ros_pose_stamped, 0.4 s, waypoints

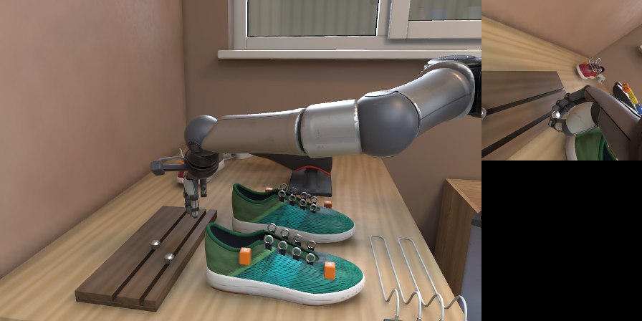R 404 -515 64, 0 0 -100, -49 -87 0, 10, tips 12 26 105, 21 49 106, 5 50 105, -8 34 52. Base. Camera 855 111 382, -66 -70 -27, -73 68 0
pose: {position: {x: 0.4036, y: -0.5146, z: 0.0638}, orientation: {x: 0.967, y: -0.253, z: -0.001, w: 0.001}}
gripper: {position: 0.0105}
thumb: {thumb_x: 0.0120, thumb_y: 0.0264, thumb_z: 0.1046}
index: {index_x: 0.0206, index_y: 0.0486, index_z: 0.1059}
middle: {middle_x: 0.0050, middle_y: 0.0504, middle_z: 0.1048}
ring: {ring_x: -0.0083, ring_y: 0.0336, ring_z: 0.0518}
base: {forward: 0.0000, left: 0.0000, turn_left: 0.000}

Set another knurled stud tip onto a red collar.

pose: {position: {x: 0.3536, y: -0.5165, z: 0.1547}, orientation: {x: 0.995, y: -0.101, z: -0.001, w: -0.001}}
gripper: {position: 0.0000}
thumb: {thumb_x: 0.0134, thumb_y: 0.0394, thumb_z: 0.1008}
index: {index_x: 0.0190, index_y: 0.0414, index_z: 0.1033}
middle: {middle_x: 0.0049, middle_y: 0.0456, middle_z: 0.1025}
ring: {ring_x: -0.0083, ring_y: 0.0336, ring_z: 0.0490}
